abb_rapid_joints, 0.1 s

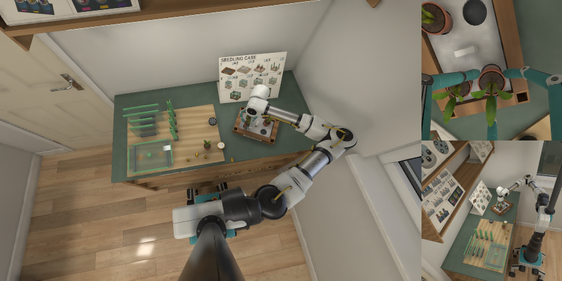R joints 88 68 -94 121 84 -85 -52, 495 -328 73, 0 -1 -100, -27 96 -1, 42, tips 0 -27 199, 24 14 199, -23 14 199. Torso joints 371. Base. Camera 55 -19 1030, 36 -6 -93, -17 -99 0
MoveAbsJ [87.9,67.5,-94.3,120.8,84.3,-84.8,-51.7], vmax, fine, tool0;
g_MoveTo 41.7;
Set_thumb [0.0,-27.3,198.9];
Set_index [23.9,13.7,198.8];
Set_middle [-22.6,14.4,199.1];
Set_torso [371.0];
Set_base [0.0,0.0,0.0];

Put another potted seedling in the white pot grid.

MoveAbsJ [87.2,67.4,-94.6,120.7,83.5,-84.1,-51.7], vmax, fine, tool0;
g_MoveTo 27.1;
Set_thumb [0.0,-23.7,198.2];
Set_index [17.9,10.3,197.0];
Set_middle [-16.7,11.5,197.8];
Set_base [0.0,0.1,0.0];
